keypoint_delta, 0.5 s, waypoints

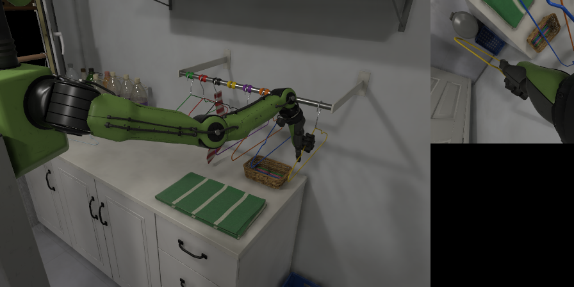R 357 504 934, 84 40 -38, -14 82 55, 0, tips 54 100 78, 23 48 59, 5 47 59, -13 46 57. Base. Camera 1733, 1 46 89, 100 -2 0

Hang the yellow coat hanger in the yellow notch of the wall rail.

R500501501500501500500501500t501500500i500501497m500500495r500500496 B500500500
